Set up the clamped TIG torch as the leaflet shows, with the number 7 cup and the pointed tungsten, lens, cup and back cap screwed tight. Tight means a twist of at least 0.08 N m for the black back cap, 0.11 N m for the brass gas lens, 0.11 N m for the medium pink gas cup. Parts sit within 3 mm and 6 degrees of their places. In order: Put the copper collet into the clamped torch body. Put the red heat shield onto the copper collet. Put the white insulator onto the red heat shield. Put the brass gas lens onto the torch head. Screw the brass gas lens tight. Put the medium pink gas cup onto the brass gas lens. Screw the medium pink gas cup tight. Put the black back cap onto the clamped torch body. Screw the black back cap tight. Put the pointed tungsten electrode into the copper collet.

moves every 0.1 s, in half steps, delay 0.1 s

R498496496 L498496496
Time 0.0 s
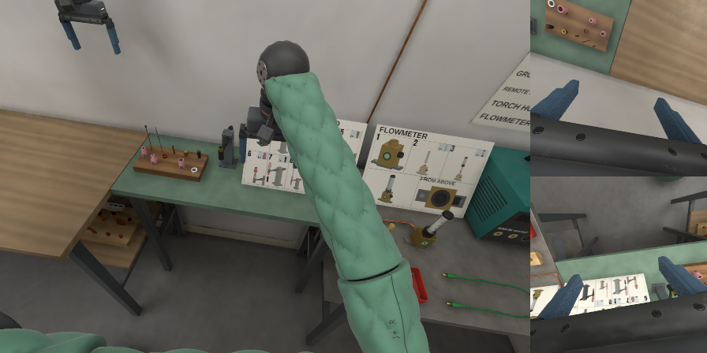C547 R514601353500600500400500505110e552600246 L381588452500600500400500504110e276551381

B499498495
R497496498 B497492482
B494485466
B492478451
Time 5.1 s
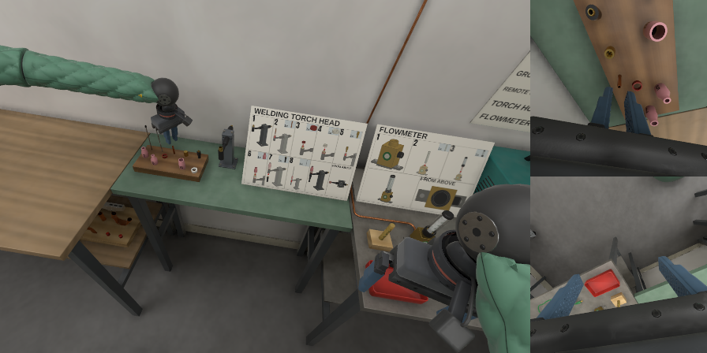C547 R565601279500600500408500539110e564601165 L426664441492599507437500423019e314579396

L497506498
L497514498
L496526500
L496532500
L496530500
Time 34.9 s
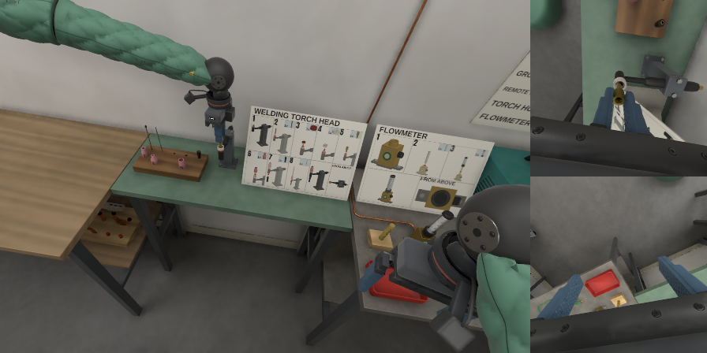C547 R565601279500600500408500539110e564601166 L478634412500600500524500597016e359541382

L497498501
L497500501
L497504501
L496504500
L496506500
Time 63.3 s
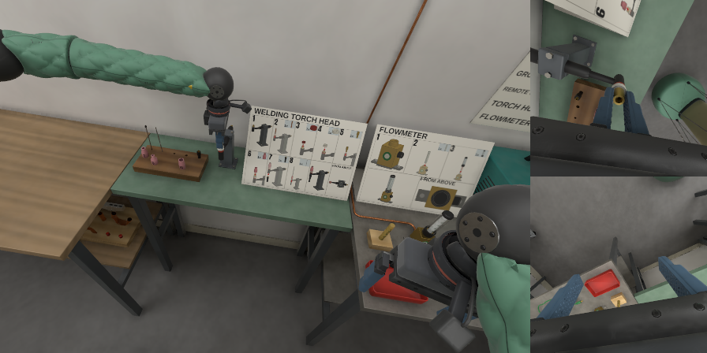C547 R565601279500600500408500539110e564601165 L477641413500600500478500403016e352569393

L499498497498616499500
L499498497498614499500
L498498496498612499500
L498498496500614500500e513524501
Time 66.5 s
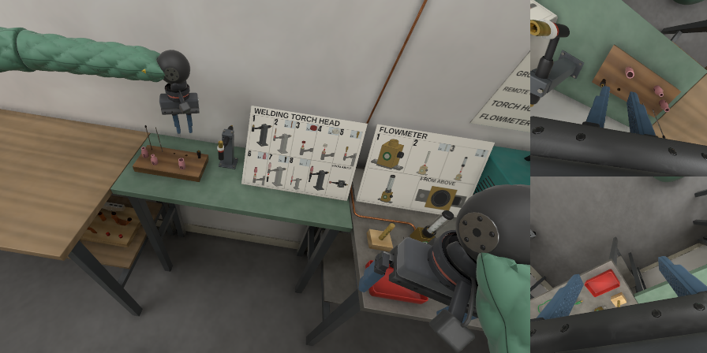C547 R565601279500600500408500539110e564601165 L442636422501600500409501459027e315571395

L411510524498390499500e441496493
L411510524498390499500
L412508523500390500500
L413508521499390502500
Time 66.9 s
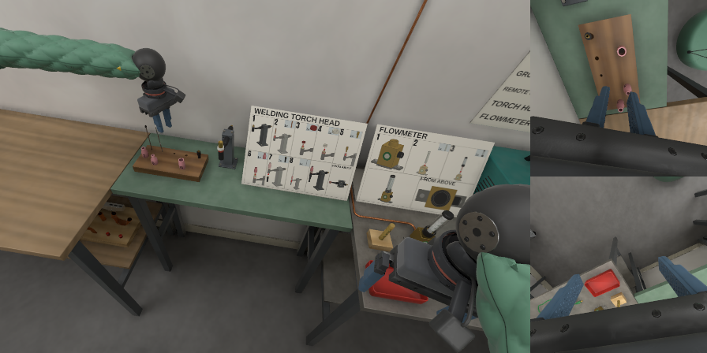C547 R565600279500600500408500539110e564601165 L424639427501600500467500406027e300570393

L412510523499390502500e447498487
L417512523500394500500e450498487
L423518520500402500500e456502488
L440538516500424500500
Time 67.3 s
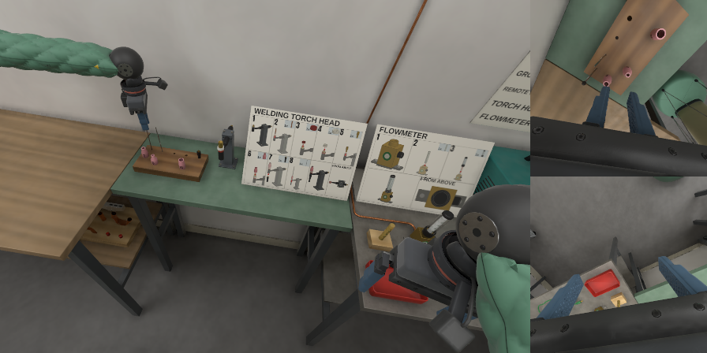C547 R565601279500600500408500539110e564601165 L406642432500600500544500410027e286569389

L462560510500452500500
L481578505500476500500
L490586501
L498568499
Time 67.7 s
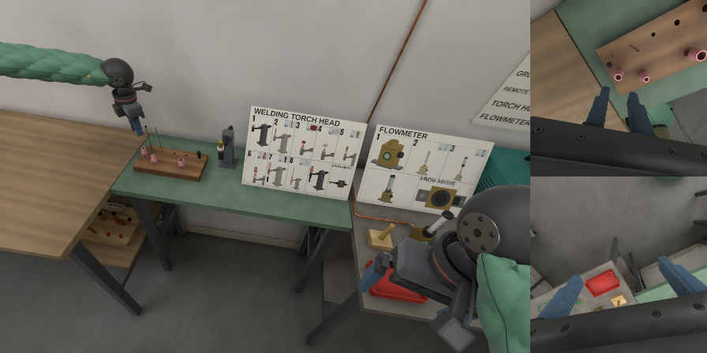C547 R565601279500600500408500539110e564601165 L399653434500600500570500428027e283574389

L498542499e518518508
L498518496
hold
hold
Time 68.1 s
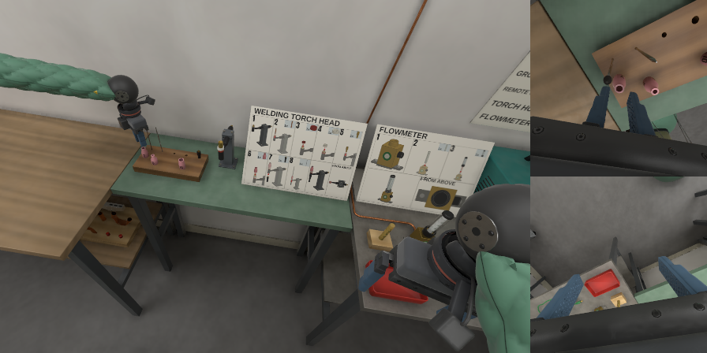C547 R565601279500600500408500539110e564601165 L399664434500600500570500428027e284578390

hold
hold
hold
L498498499
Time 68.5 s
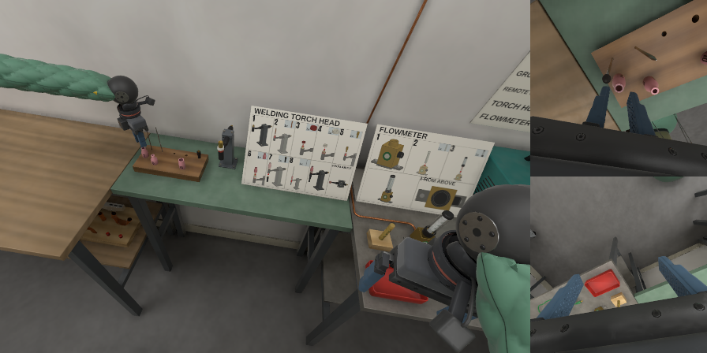C547 R565601279500600500408500539110e564601165 L399665434500600500570500428027e284578390

L500498500
hold
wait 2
L497504498
L497512498
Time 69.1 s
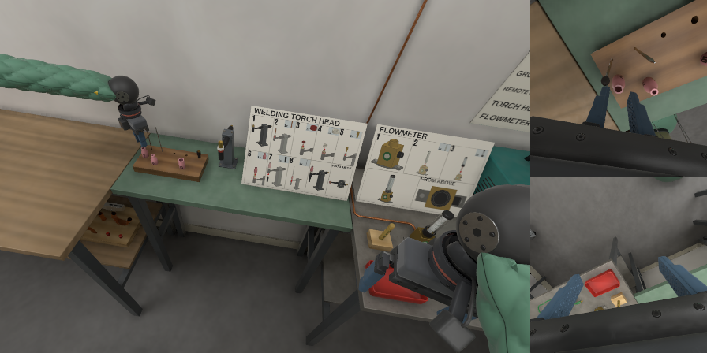C547 R565601279500600500408500539110e564601165 L400665434500600500570500428027e284578390

L495524497
L495532497
L497530498
L497518498
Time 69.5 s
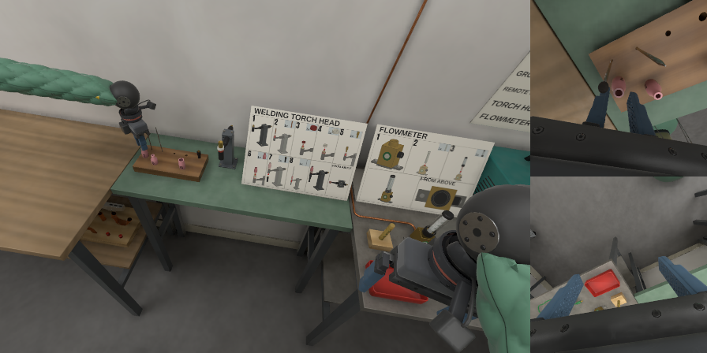C547 R565601279500600500408500539110e564601165 L399670434500600500570500428027e284580390

L498508496
hold
hold
L497496501500500500494
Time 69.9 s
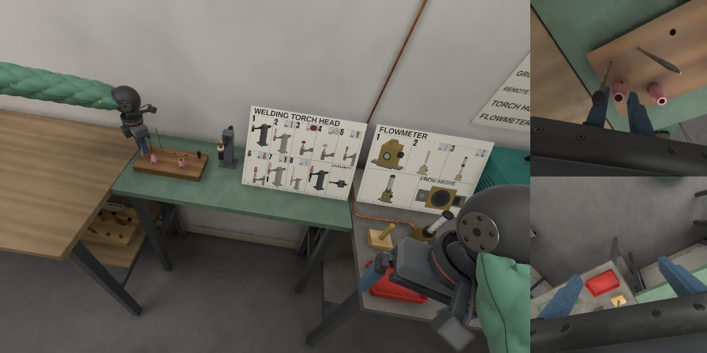C547 R565601279500600500408500539110e564601165 L399673434500600500570500428027e285582391

L497498501
L498498499500500500494
hold
L497498498500500500494
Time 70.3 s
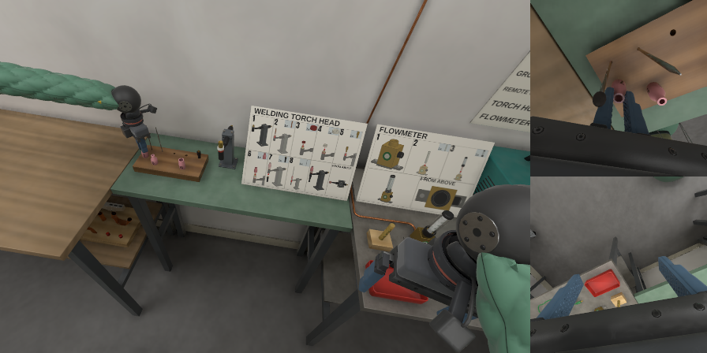C547 R565601279500600500408500539110e564601165 L399673434500600500570500428016e285582391

hold
hold
hold
L498480499
L498460499
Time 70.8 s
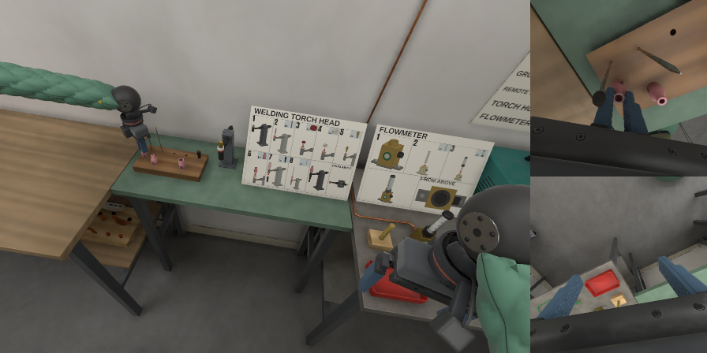C547 R565601279500600500408500539110e564601165 L399673434500600500570500428015e285582391

L498426499e504470498
L497402498e503458495
L496384500e500456493
L497380498e504458493
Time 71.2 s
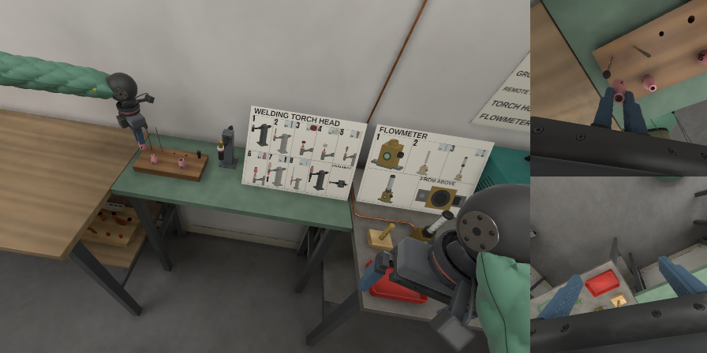C547 R565600279500600500408500539110e564601165 L399659434500600500570500428015e283575389

L504384498500494500500e510458494
L516396496500486500500e526458499
L543422486500466500500e550462506
L572446477500442500500e575466514
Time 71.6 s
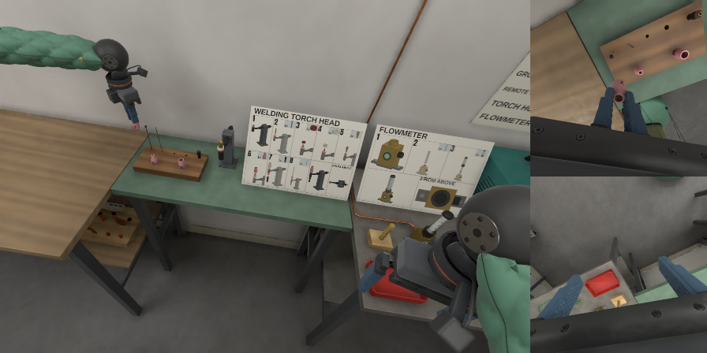C547 R565600279500600500408500539110e564601165 L402633433500600500575500434015e286563387

L593472471500426500500e598470518
L609480469500414500500
L613486467500410500500
L611486466501410498500
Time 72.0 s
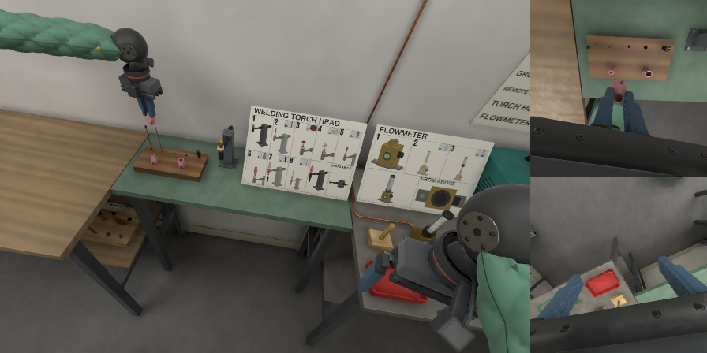C547 R565601279500600500408500539110e564601165 L423627427500600500599500484015e305556390

L611486466501408498500e621474504
L611486466499408497500e627472498
L614486465501410498500
L615486466500408500500
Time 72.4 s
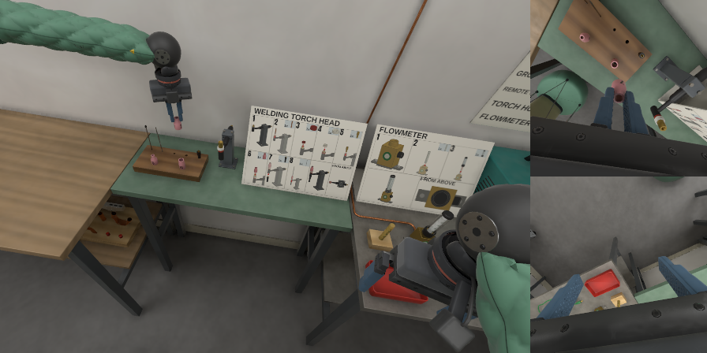C547 R565601279500600500408500539110e564601165 L444625422500600500591500541015e322551390

L610488467500410500500
L604490469501414498500
L581498473501432498500
L556508480501452498500
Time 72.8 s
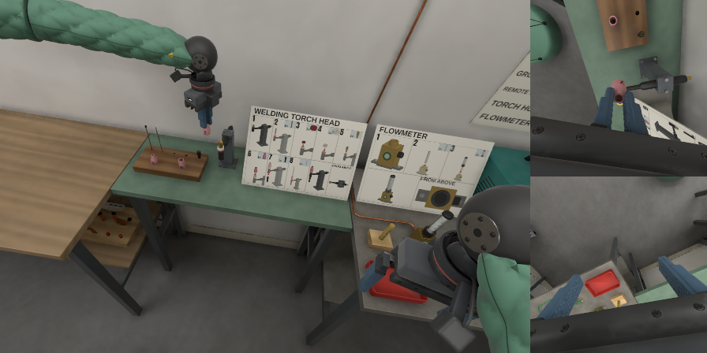C547 R565601279500600500408500539110e564601166 L471624414500600500541500591015e350545386

L529514489501472498500
L506512497
L498508499498498499500
hold
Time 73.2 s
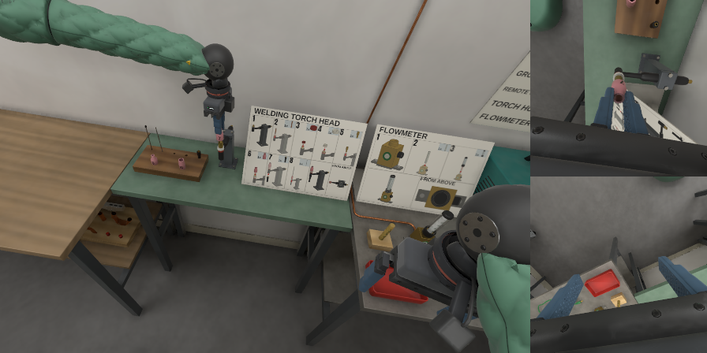C547 R565601279500600500408500539110e564600166 L477626413500600500524500597015e354546385

hold
hold
hold
hold
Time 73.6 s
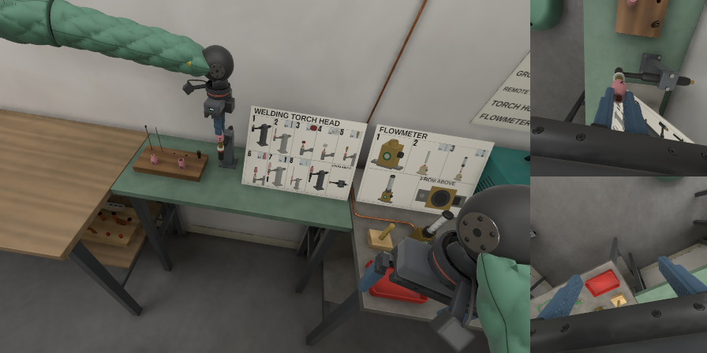C547 R565601279500600500408500539110e564601165 L478627413500600500524500597015e355546385

L494496499
hold
hold
L497496498
